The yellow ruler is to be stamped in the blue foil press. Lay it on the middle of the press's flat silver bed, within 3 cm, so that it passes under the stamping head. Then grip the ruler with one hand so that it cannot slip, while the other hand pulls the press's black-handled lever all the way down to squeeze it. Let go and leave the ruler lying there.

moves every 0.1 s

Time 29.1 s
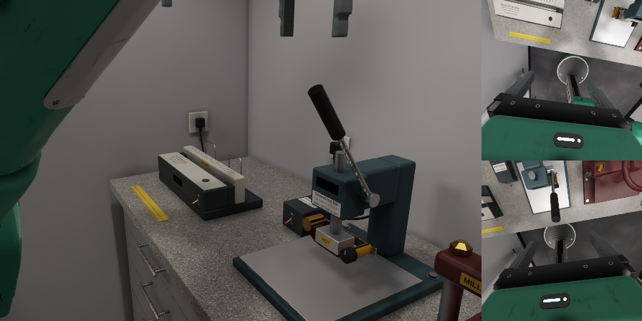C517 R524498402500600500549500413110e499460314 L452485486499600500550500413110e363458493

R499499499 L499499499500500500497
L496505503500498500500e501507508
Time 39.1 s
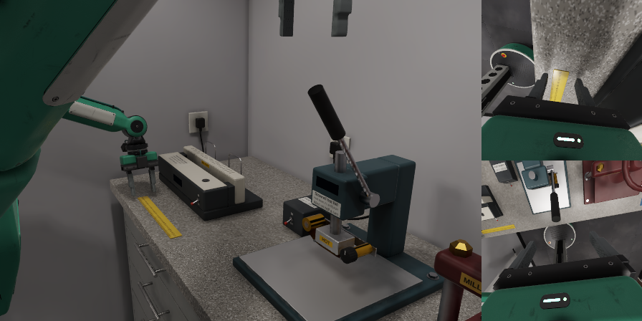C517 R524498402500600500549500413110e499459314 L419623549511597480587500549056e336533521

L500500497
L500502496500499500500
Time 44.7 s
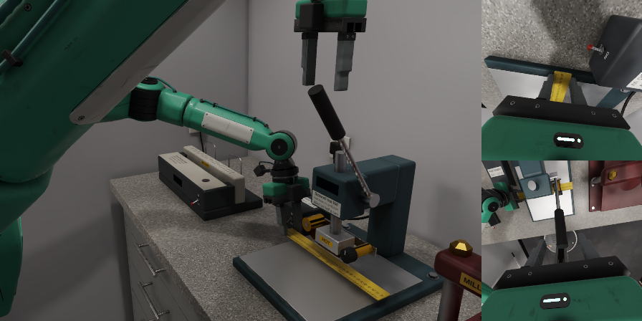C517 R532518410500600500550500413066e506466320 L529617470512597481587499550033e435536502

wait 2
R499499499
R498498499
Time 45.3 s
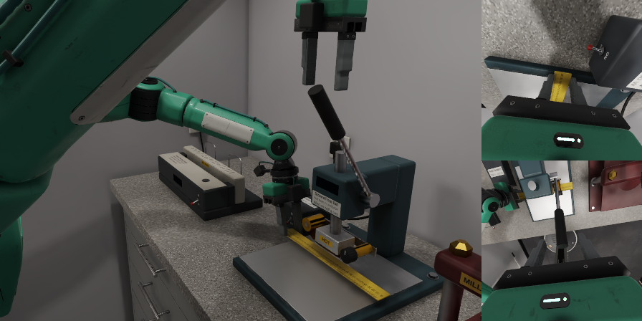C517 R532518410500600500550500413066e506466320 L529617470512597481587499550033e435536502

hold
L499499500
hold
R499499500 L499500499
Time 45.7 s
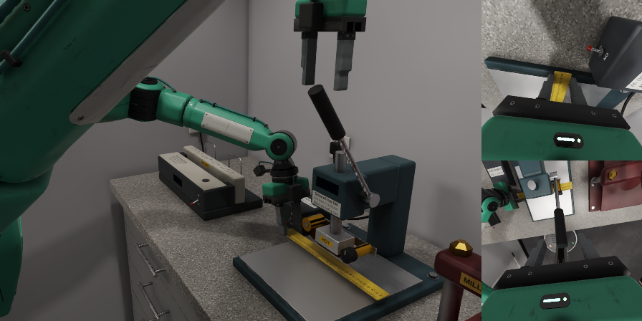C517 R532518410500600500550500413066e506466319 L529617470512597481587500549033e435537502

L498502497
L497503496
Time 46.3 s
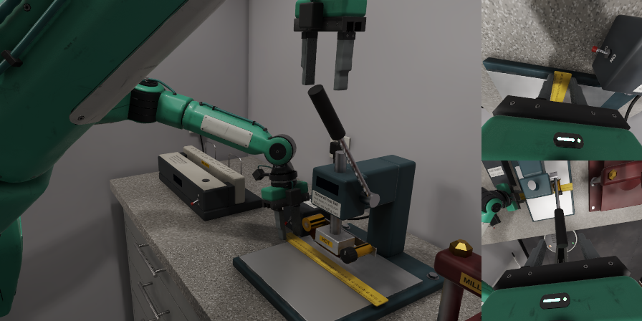C517 R532517410500600500550500413066e506466320 L528619469512597481587500550033e435538502

R499499499 L499503500
L499499500
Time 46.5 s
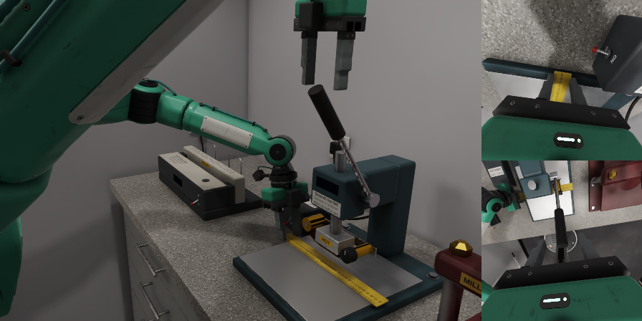C517 R532517410500600500550500413066e506466320 L528620469512597480587500549033e435538502

hold
hold
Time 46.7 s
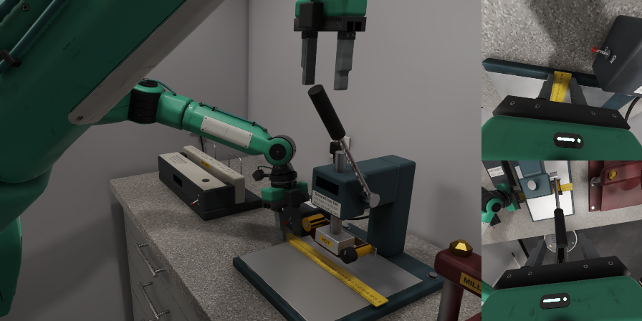C517 R532517410500600500549500413066e506466320 L528620469512597481587500550033e435538502

L499499499
hold
hold
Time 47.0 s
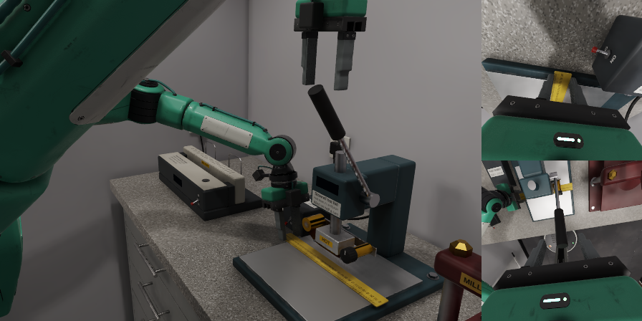C517 R532517410500600500550500413066e506466320 L528620469512597481587500550033e435538502

L499499499500500500512
hold
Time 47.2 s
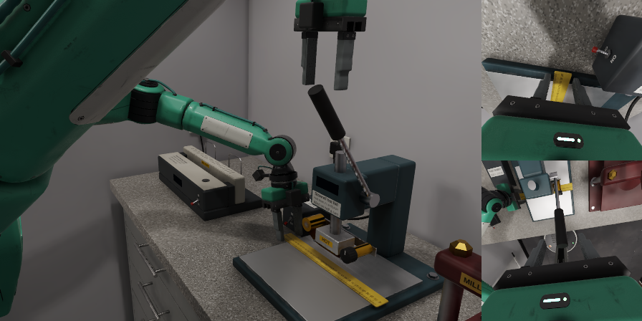C517 R532517410500600500550500413066e506466320 L529620469511597481587500550045e435538501

hold
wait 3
R499518500500500500485
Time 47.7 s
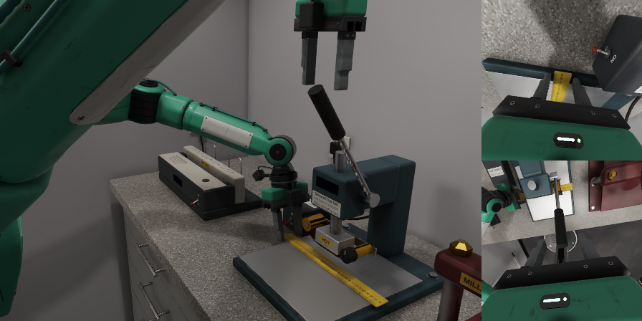C517 R532517410500600500550500413066e506466320 L529620469511597481587500550045e435538501

R499536501500500500480 L499500500
R500539501e510512505
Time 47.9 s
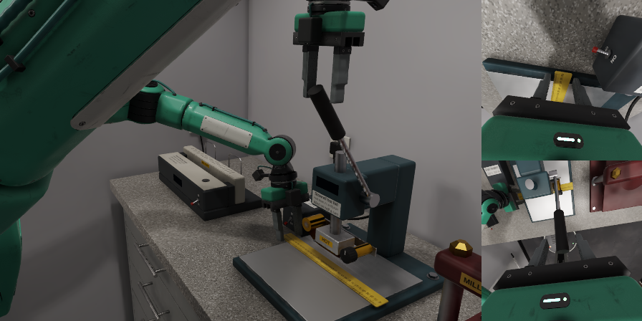C517 R532525410500600500550500413046e508469320 L528620469512597481587500550045e435538501

R500529501
R499514500
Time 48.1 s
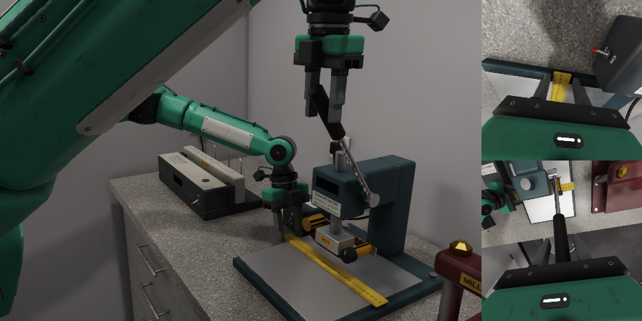C517 R533532410500600500549500413046e509470320 L529620469511597481587500550045e435538501

R498504499
hold
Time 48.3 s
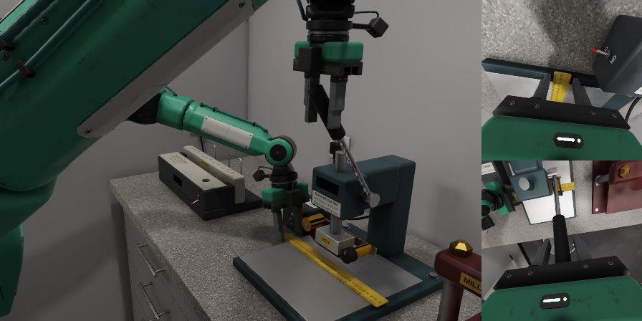C517 R532533410500600500550500413046e510471320 L529620469511597481587500550045e435538502

R499499499500500500460 L499499499500500500460
R499499500500500500460 L499499499500500500460
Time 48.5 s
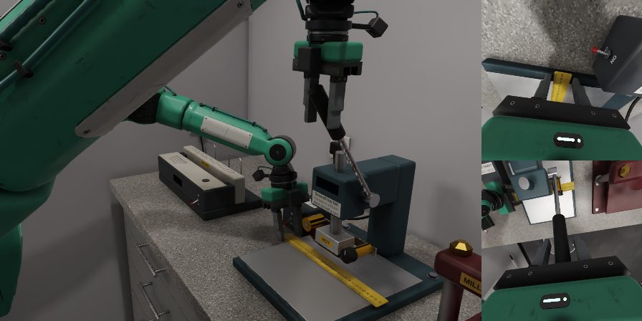C517 R532533410500600500550500413043e510471320 L528620469511597481587500550033e435538501

R499499500500500500460 L499499499500500500467
R499499500500500500474
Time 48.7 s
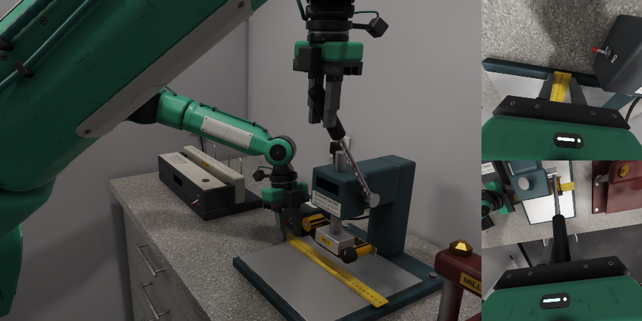C517 R532533410500600500549500413026e510471320 L529620469511597481587500550033e435538501

hold
hold
R491506496502500497500
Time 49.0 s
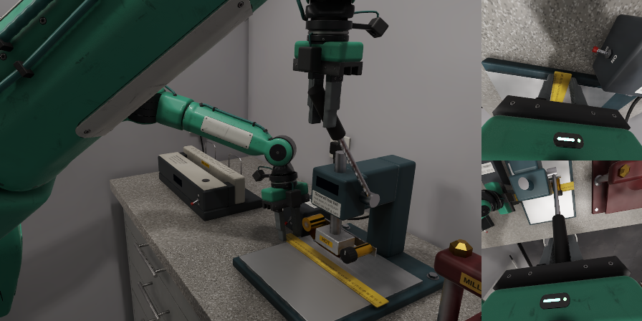C517 R532533410500600500549500413026e510471320 L529620469511597481587500550033e435538501

R483515491504500493500
R475526486505500491500
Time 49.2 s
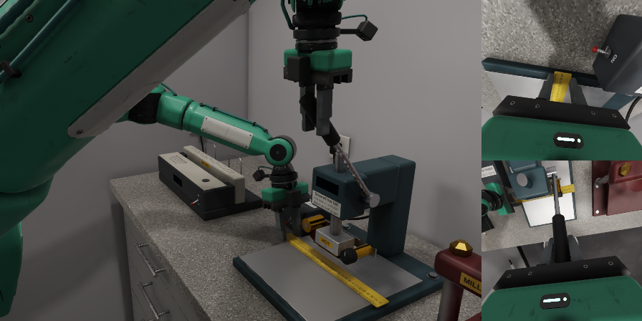C517 R528537408508600504549500413026e509469316 L529620469511597481587500550033e435538501

R471535484506500490500e495495480
R472541484506500489500e496497484
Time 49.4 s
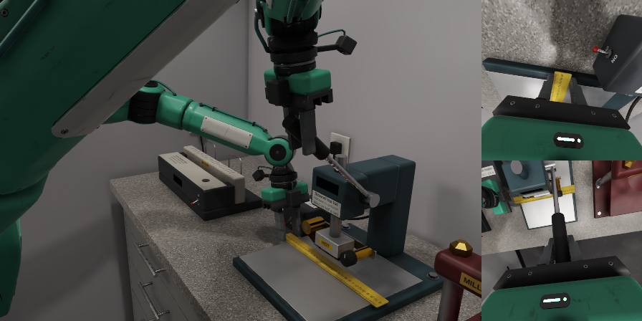C517 R523545405517598509549500413026e507468311 L528620469511597481587500550033e435538501

R475545486506500488500e505508488
R479548488506500488500e515520494
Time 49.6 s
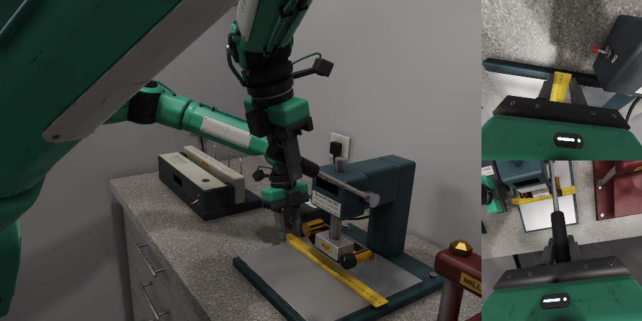C517 R518555402527595514549499413026e508469308 L528620469511597481587500550033e435538501

R484550491507500488500e518523501
R488552493507500488500e522529509
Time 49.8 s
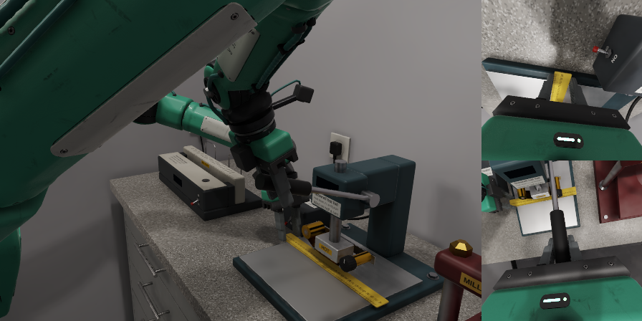C517 R515566400536591520549499413026e511473308 L528620468511597481587500550033e435538501

R492553496507500488500e526535514
R497552498507500489500e529546516
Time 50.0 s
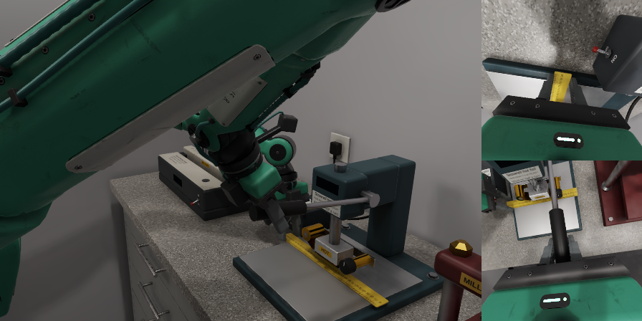C517 R514577400545586525549500413026e516480311 L528620469511597481587500550033e435538501

R501549501506500490500e528552516
R504544503506500490500
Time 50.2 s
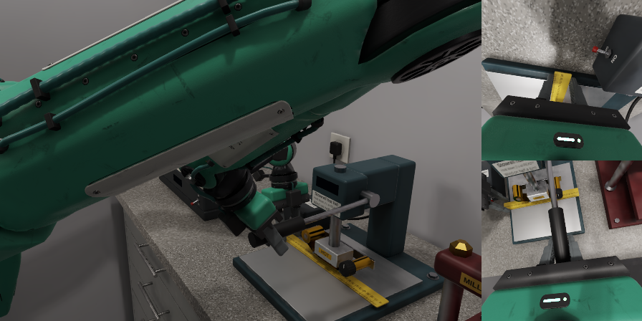C517 R515587400552581529549500413026e522490314 L529620469511597481587500550033e435538501

R505539504505499491500e519547514 L499499500
R506531504504500493500e516545507
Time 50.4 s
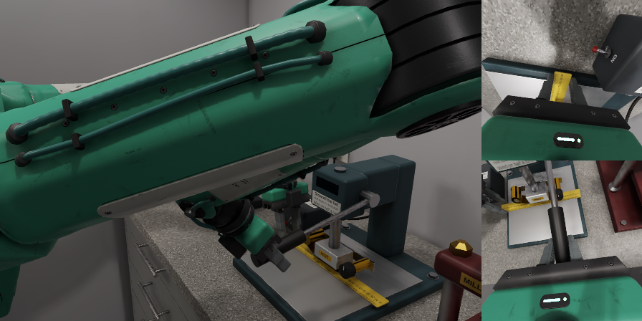C517 R517596402558575533549500413026e527505318 L529620469511597481587500549033e435538501

R506526504503500494500e512537505
R505520504502500495500
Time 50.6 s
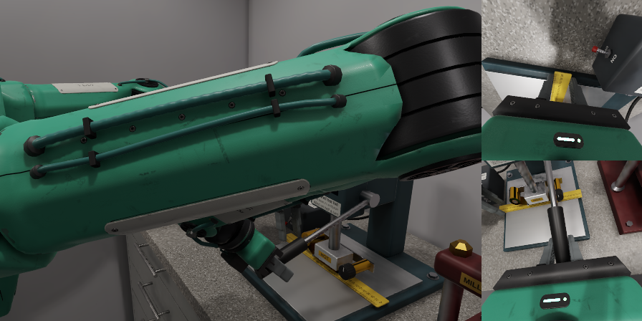C517 R518599402560572534549500413026e528508318 L529620469511597481587500550033e435538501

R505516503502500496500
R504513503501500497500
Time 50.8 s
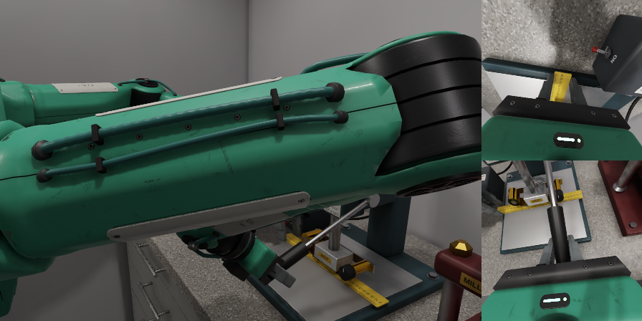C517 R520602403563569536549500413026e529513320 L529620469511597481587500550033e435538501

R503512503501500498500
R502509502
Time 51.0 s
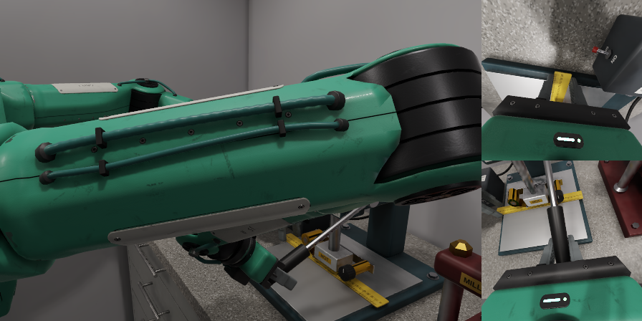C517 R520603403564568536549500413026e530514321 L529620469511597481587500550033e435538501

hold
hold
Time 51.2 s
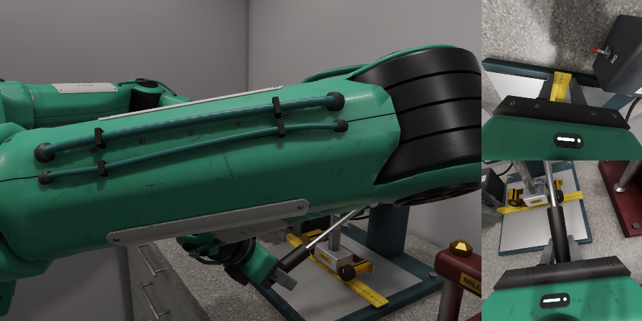C517 R520603403563568536549500413026e530514321 L529620469511597481587500550033e435538501

R497499499498500502500
R494491497497500505500
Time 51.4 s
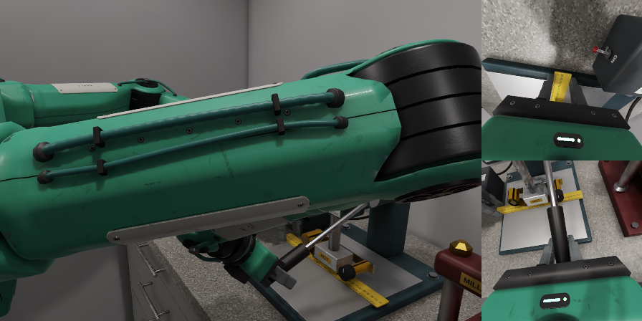C517 R519602403562570535549500413026e529513320 L529620469511597481587500550033e435538501

R491480495496500507500
R488469494495500508500
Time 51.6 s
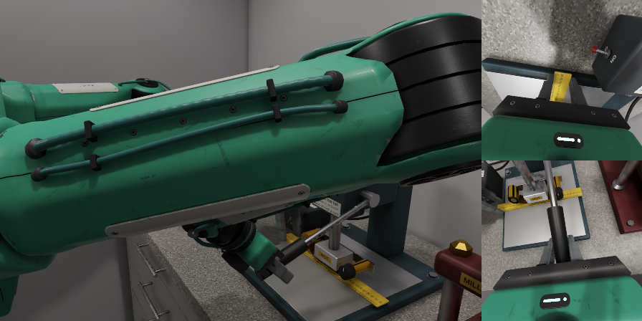C517 R518597402557575533549500413026e529509318 L529620469511597481587500550033e435538501

R488458494494500509500
R490450494493500511500e484457480
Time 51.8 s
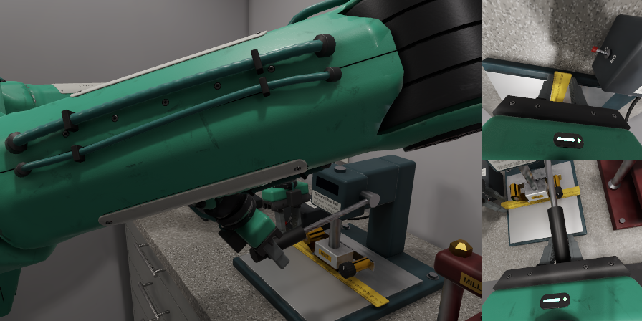C517 R515588400551581529549500413026e526501314 L529620469511597481587500550033e435538501

R494446497492500512500
R498445499492500512500
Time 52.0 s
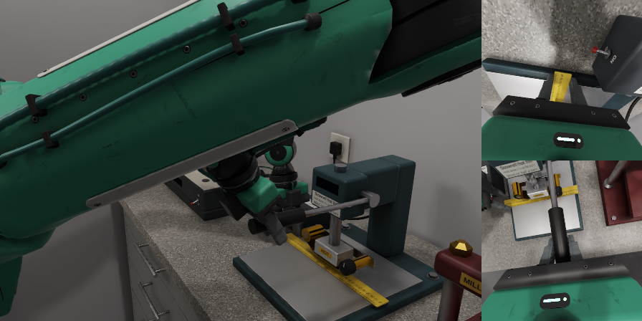C517 R514577400542588523549500413026e522492309 L529620469511597481587500550033e435538501

R504447502493500512500
R508447505493500512500
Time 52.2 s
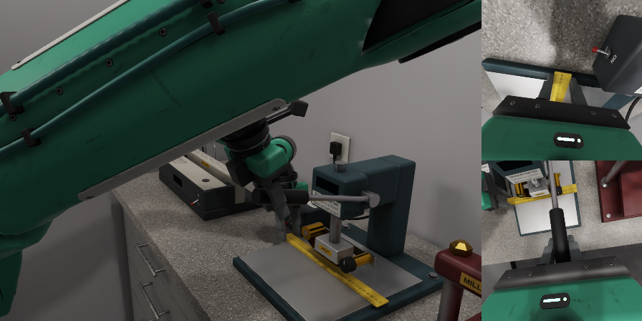C517 R515565400533593518549500413026e519486305 L529620469511597481587500550033e435538501

R513449508493500512500
R516451510493500512500e495490507
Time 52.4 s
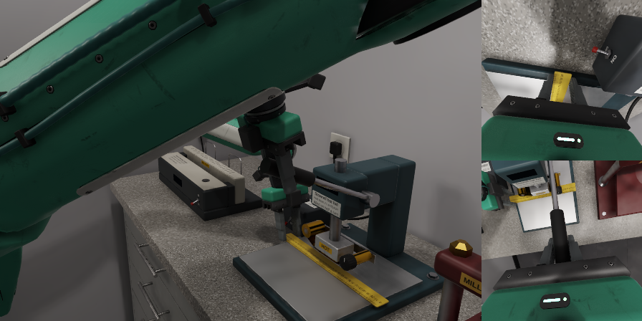C517 R518555402523596513549500413026e518484304 L529620469511597481587500550033e435538501

R520454512493500512500e497492514
R522460513494500510500e500496519
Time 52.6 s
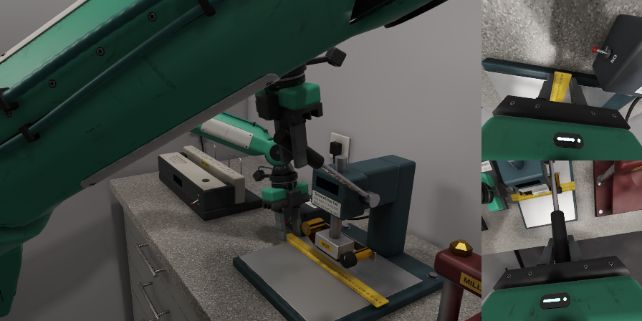C517 R523543405512599507549500413026e517482308 L529620469511597481587500550033e435538501

R522466513495500509500e502499522
R519474511496500507500e502500523
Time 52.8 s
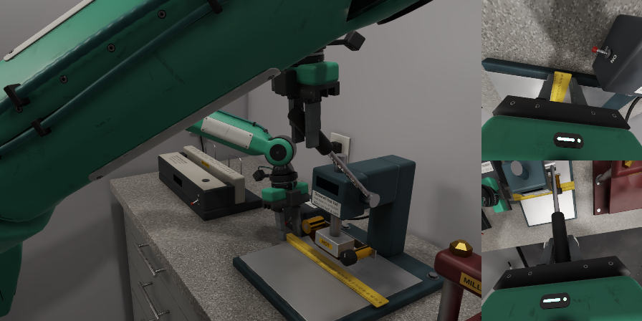C517 R526539407507600504549500413026e517481310 L529620469511597481587500550033e435538501

R516480510497500506500e501500521
R512486508498500504500
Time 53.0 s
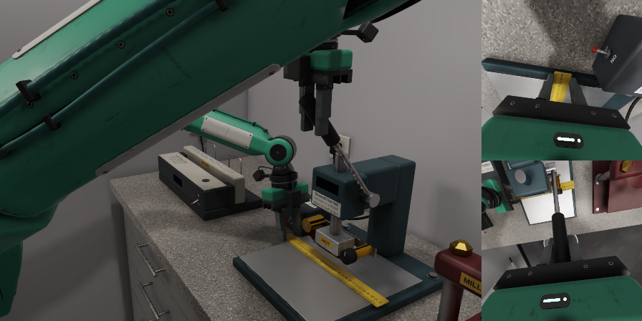C517 R530535409502600502549500413026e517481314 L529620469511597481587500550033e435538501

R507493504
hold
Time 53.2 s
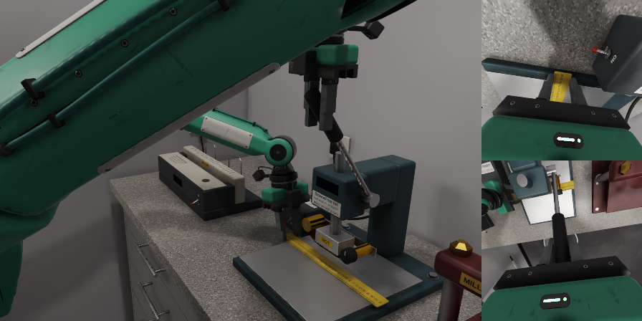C517 R531534409501600501549500413026e517481316 L529620469511597481587500550033e435538501

R500500500500499499500
hold
hold
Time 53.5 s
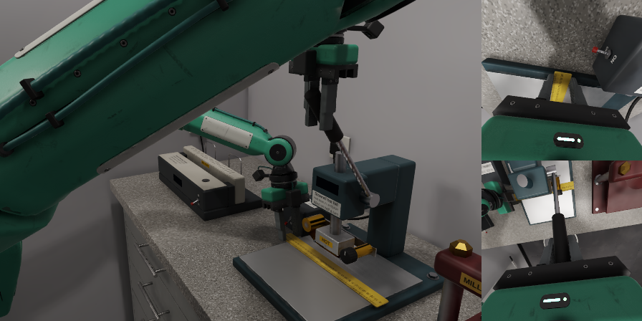C517 R531534409501600501549500413026e517481317 L528620469511597481587500550033e435538501

R499499500500499499529 L499499499500500500522
L499498499
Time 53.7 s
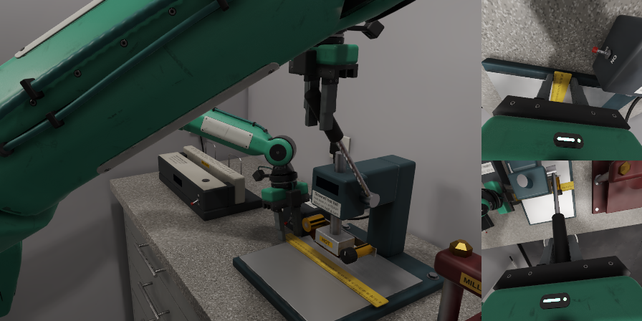C517 R531534409501600501549500413026e517481317 L529620469511597481587500550047e435538501

R499498500 L499497500
R499495500500500500517 L498495500500500500509
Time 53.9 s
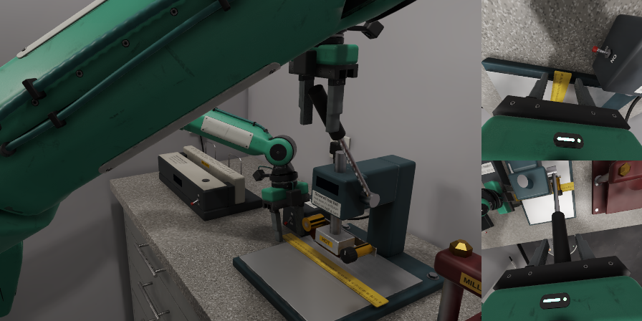C517 R531534410502600501550500413055e517481317 L529619469511597481587500550055e435538501

R496486498 L494485501
R492477496500500500515 L489474503500500500515
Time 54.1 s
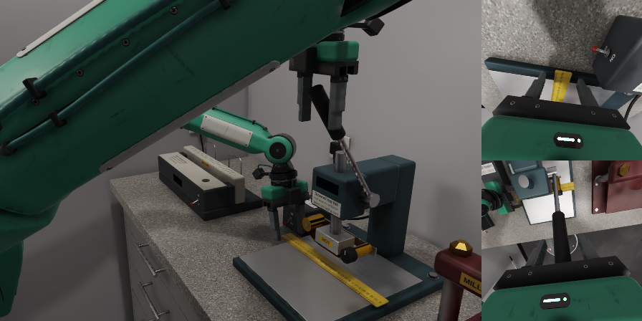C517 R531532410501600501549500413064e517480317 L528617469511597481587500549064e434537502

R485468491 L480464506
R478464487500500499515 L470461506500500500515e474478519
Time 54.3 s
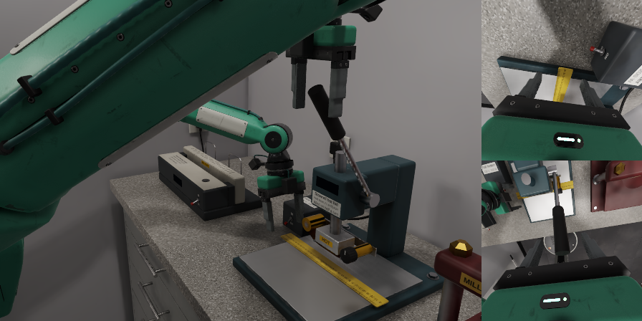C517 R528526408501600501549500413079e515478315 L524610470511597481587500550079e430533506

R470467483e489484487 L463460506e469476521
R466474481e489486485 L461464505e468479519
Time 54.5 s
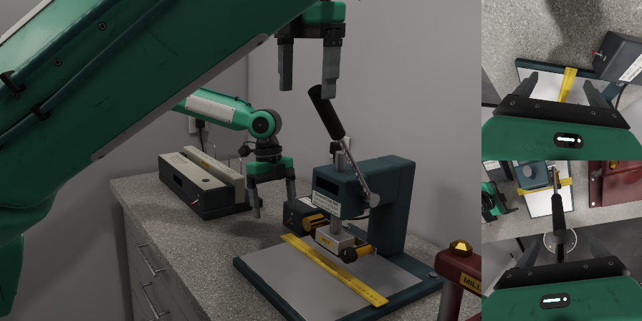C517 R522518405502600501549500413094e512474312 L517602472512597481587499550094e423527510

R469483483e492491486 L466471504e472485515
R476490486e494495490 L473478504e478490511
